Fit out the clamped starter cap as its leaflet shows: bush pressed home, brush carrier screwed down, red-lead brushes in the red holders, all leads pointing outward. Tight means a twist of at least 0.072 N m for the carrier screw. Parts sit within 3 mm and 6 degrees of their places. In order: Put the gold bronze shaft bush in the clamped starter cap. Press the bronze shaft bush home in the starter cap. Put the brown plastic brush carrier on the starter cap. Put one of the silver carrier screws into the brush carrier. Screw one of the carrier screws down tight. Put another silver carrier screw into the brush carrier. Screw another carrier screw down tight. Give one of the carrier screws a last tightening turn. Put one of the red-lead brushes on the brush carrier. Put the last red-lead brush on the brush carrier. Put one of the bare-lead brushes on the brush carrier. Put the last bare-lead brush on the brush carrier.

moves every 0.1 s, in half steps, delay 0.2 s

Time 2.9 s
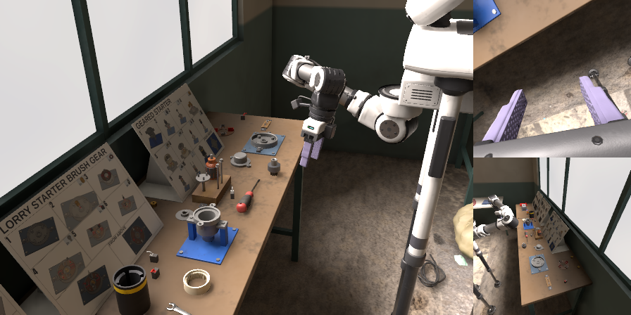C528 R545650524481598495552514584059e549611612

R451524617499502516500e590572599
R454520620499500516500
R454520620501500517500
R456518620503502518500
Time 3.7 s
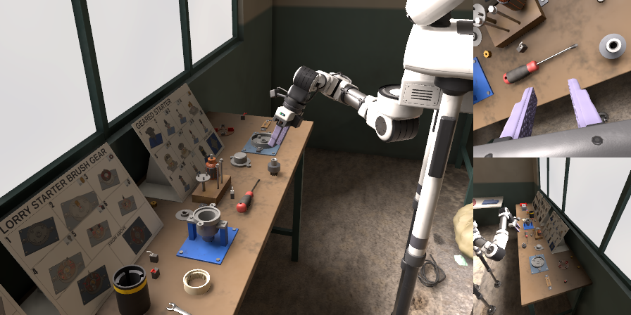C528 R525660573459591495548527583040e589638648

R452516621506498515500
R450516620506498515500
R447518617508498515500
R445518617508500515500
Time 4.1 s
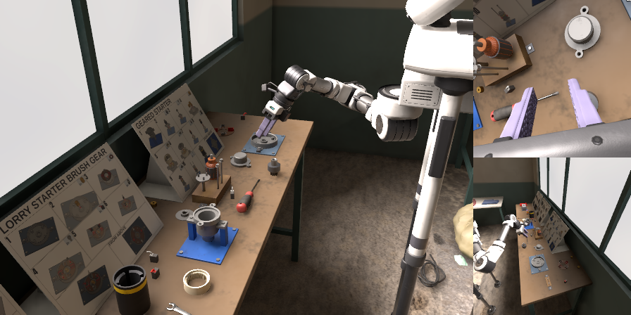C528 R515663598449586496544530585040e607650652

R441518615510498514500
R439518615510498514500
R436520612512498514500
R432522610513498513500
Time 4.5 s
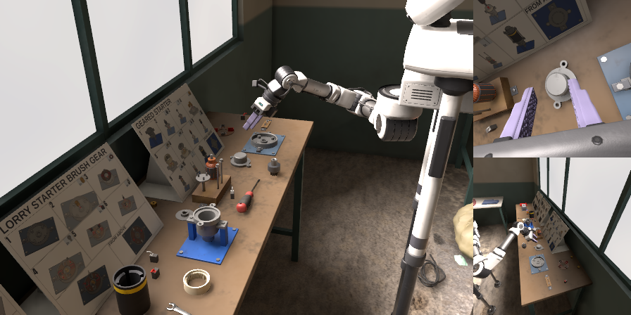C528 R503667623440580501540529587040e615657652

R427524607515498511500
R424524603517498512500
R421524600517498512500
R418526597519498513500
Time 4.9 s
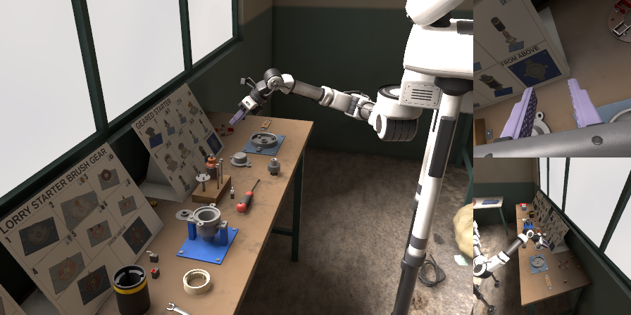C528 R489672646434575507536524590040e613660651

R416528590520498511500
R416528582520498509500
R419524572520498509500
R426522560518498508500
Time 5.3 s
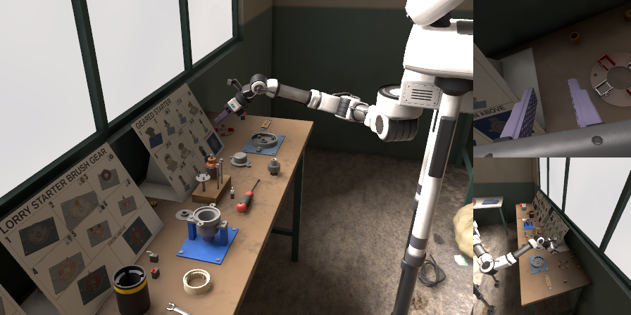C528 R473678666428568515533514593040e604661650

R434520552516498508500
R443516545513500504500
R450512536511500504500
R464506520507500504500
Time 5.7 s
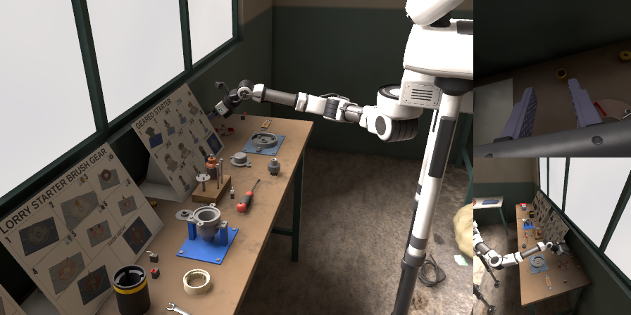C528 R459683680425563522531504595040e591660647

R483502507503500503500
hold
R497498497
hold
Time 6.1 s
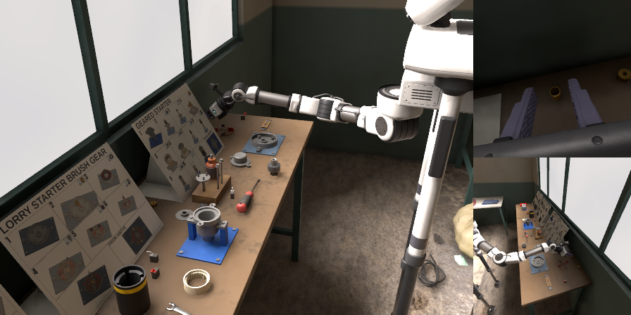C528 R453685684424560524531500595040e584659644

hold
hold
R496498499
hold
hold
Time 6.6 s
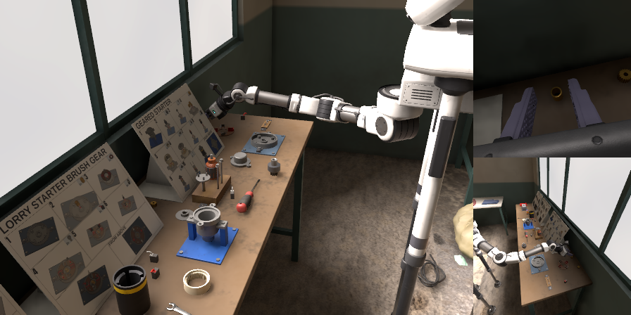C528 R453685684424560524531500595040e584659644

hold
R491522503
R480542508
R477550507
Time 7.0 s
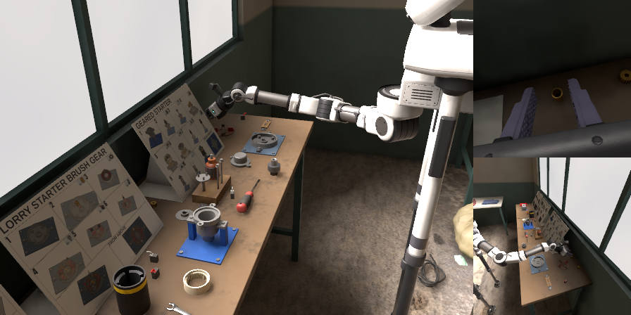C528 R452685684424560524531500595040e583659644

R481542506
R486532504
R491526503
R495516503
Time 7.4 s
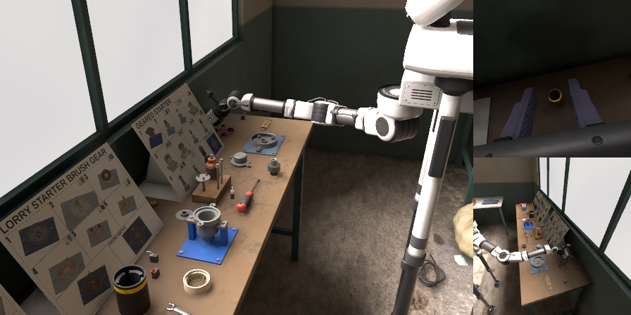C528 R448694685424560524531500595040e578662641

hold
hold
hold
hold
hold
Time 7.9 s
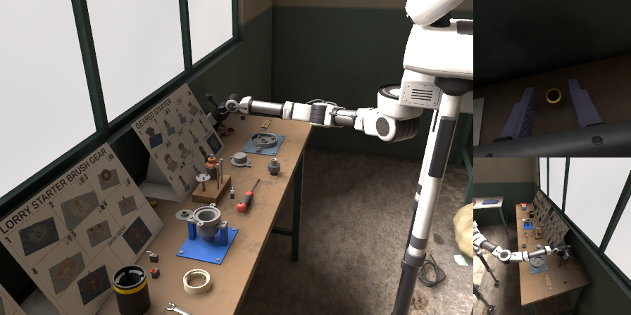C528 R447697686424560524531500595040e576663640

hold
R501500503
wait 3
R500500500500500500460
hold
hold
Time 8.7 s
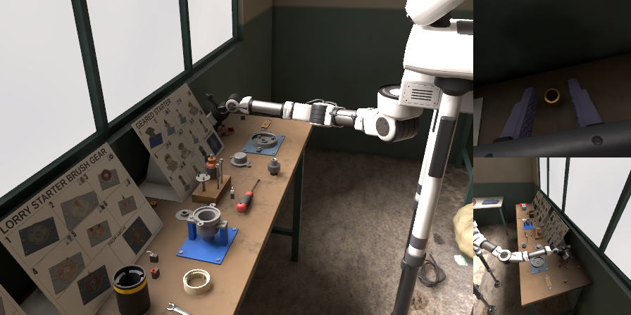C528 R447697686424560524531500595040e577663640

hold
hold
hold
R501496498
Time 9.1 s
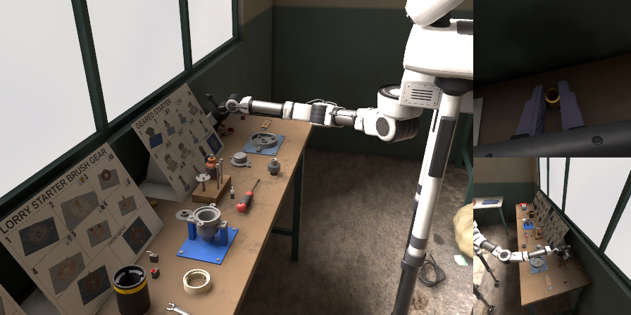C528 R447697686424560524531500595017e577663640

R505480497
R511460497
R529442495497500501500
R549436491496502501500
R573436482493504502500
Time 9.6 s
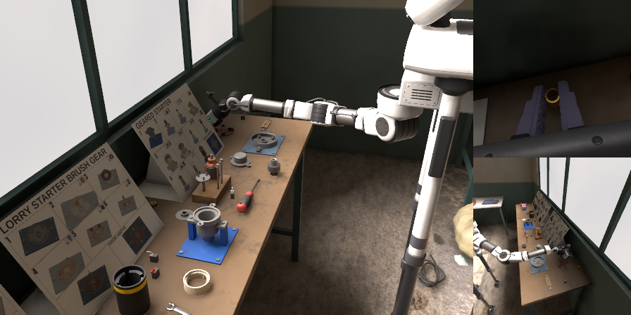C528 R448693685424560524531500595017e578661641

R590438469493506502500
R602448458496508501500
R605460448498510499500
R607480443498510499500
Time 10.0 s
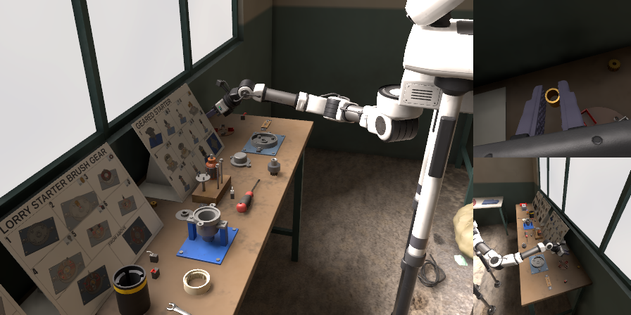C528 R463679682424560525534504594017e594660648

R610496439501510498500
R612514442503508497500
R608524447503506497500
R601530455503506497500
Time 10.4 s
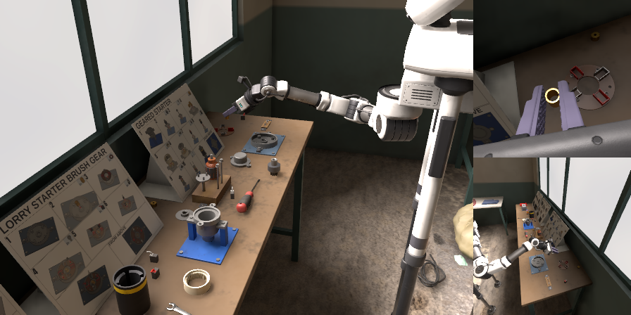C528 R485674670426560530541504591017e615664650

R592534463
R581534470501502498500
R571532477501502498500
R559528479
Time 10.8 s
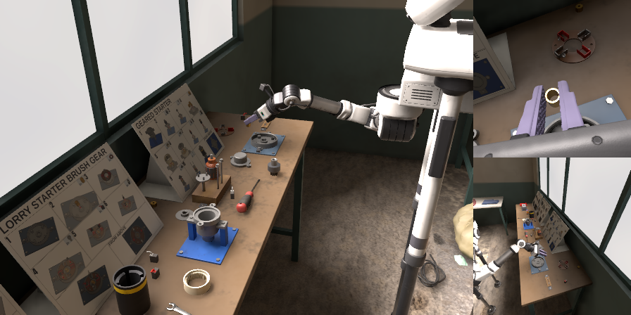C528 R506679661428560535544501590017e634673646

R547522484501502498500
R528514490
hold
hold
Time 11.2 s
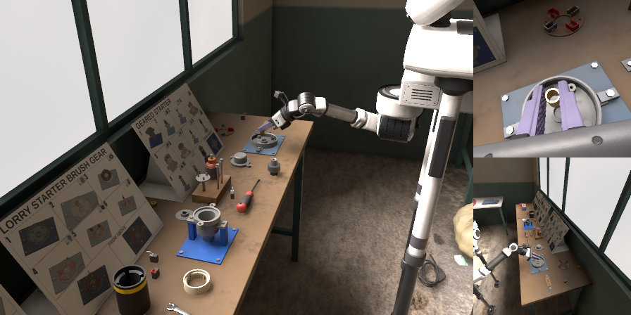C528 R519684657429560537546500589017e647679640

hold
R499508502498500499500
R499518502
R497522501498500499500
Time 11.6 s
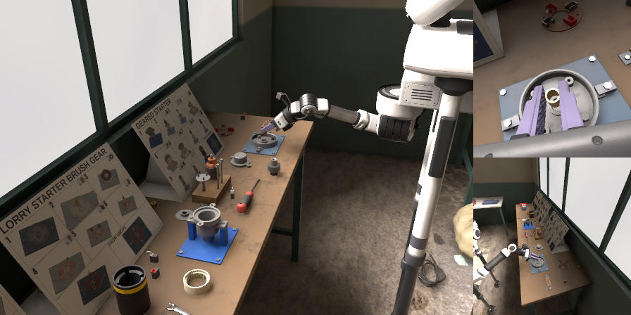C528 R521685656429560537546500589017e648679640

R497522501498500499500
R497518501
R499516502
R500514500
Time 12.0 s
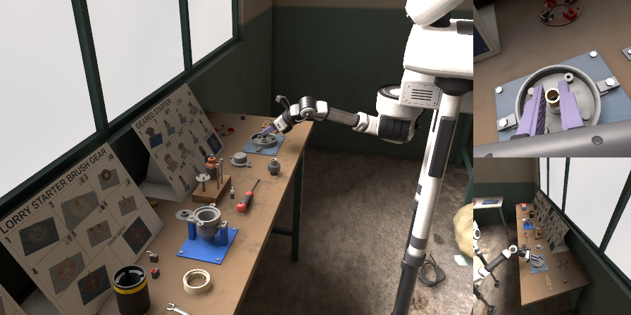C528 R520689656429561536546501589017e648681639

R501514498
hold
R500504500
hold
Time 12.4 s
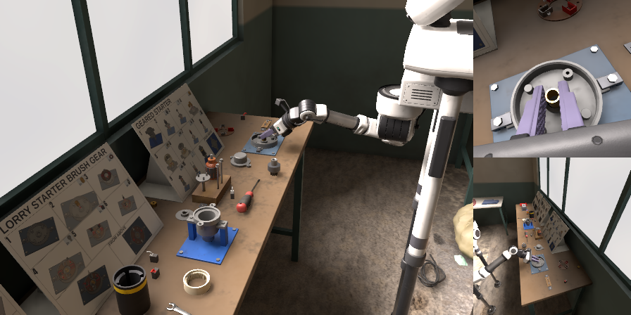C528 R520692656429561536546501589017e648683637

hold
R500500500500500500510
R500500500500500500507
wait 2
R500498500
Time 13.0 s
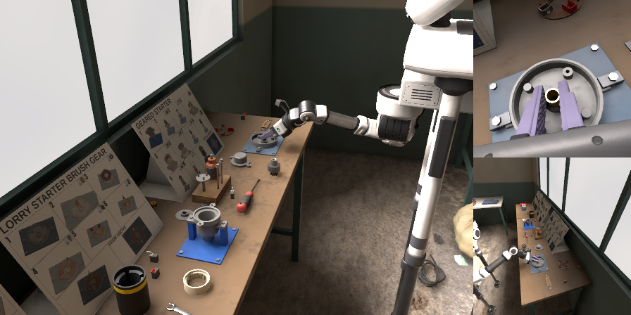C528 R520693656429561536546501589018e648683637

R500488500
R501480498
R501484498
hold
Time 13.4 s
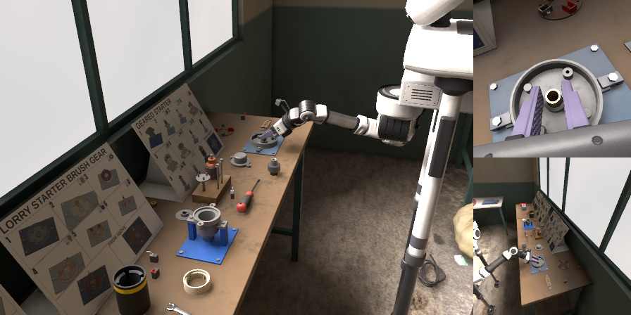C528 R520692657429561536546501589024e648683638

hold
hold
R502500501500500500485
hold
R500500500
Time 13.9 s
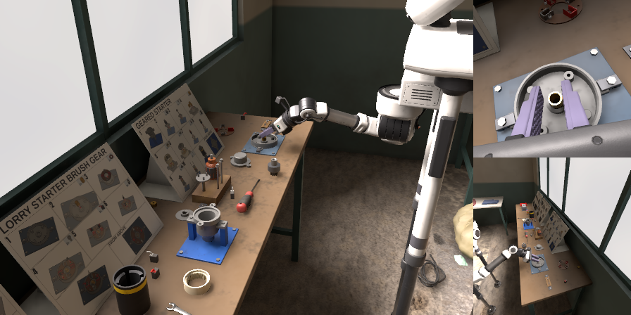C528 R520690656429561536546501589024e648682638

hold
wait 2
R500502500
R500508500
R500512500
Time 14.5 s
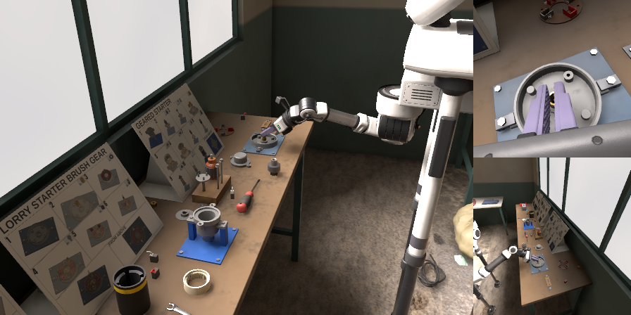C528 R520690656429561536546501589007e648682638

R500512500
R500516500
R500522500
R498524499
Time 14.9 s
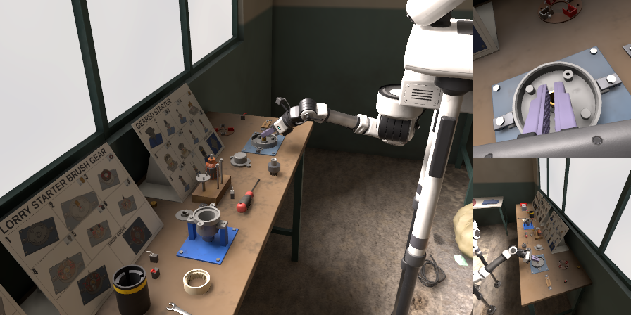C528 R520691656429561536546501589007e648683638

hold
R498514499
R498502499
R498496499
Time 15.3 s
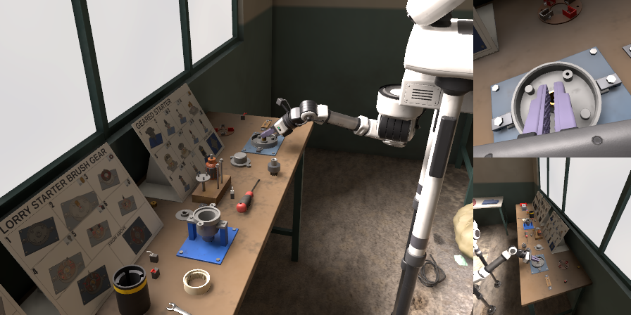C528 R520691656428559537546500589007e649684637

hold
hold
hold
R500500500500500500518
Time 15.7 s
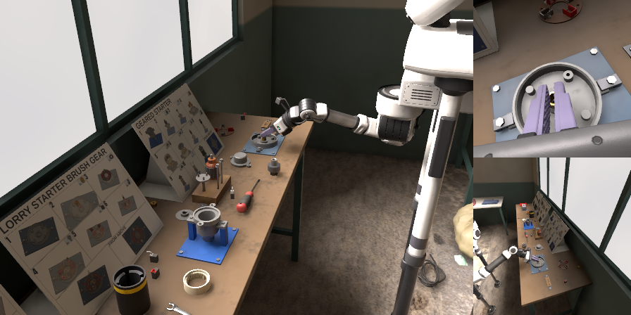C528 R520691656429561536546501589007e648683638

hold
hold
hold
hold
hold
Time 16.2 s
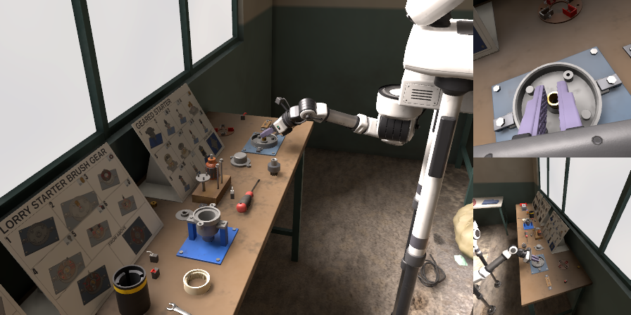C528 R520691656429561536546501589022e648682638

R500504500
R500514500
R500516500
R500510500
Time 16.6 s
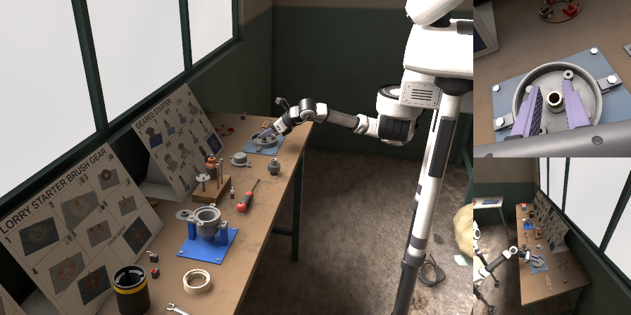C528 R520691656429561536546501589025e648683638

hold
hold
hold
R500500500500500500475
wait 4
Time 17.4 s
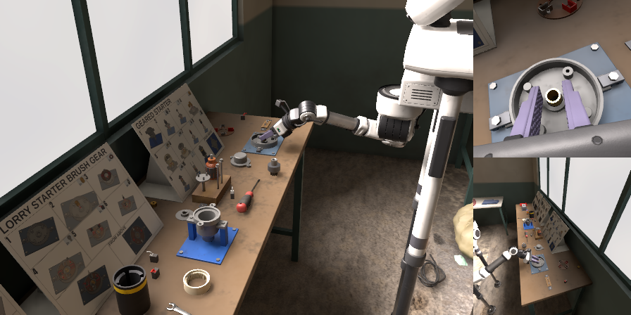C528 R520693656429561536546501589025e648684637

hold
R500498500
hold
R500496500
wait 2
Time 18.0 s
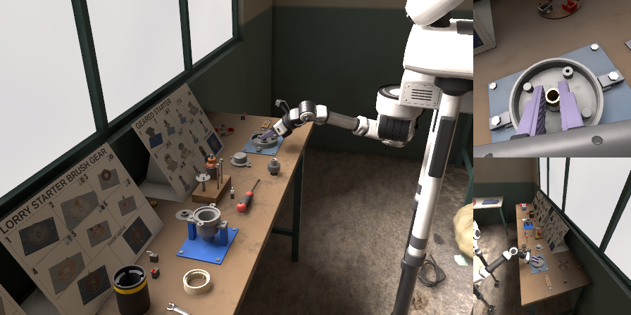C528 R520693656430561536546501589017e648684637

R500500500
hold
hold
hold
R500500500500500500513
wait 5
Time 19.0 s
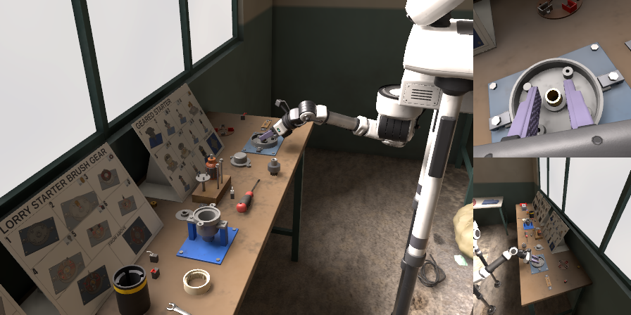C528 R520693656429561536546501589030e648684637

R500494500
R500478500
R500462500
R501450498
R500452500
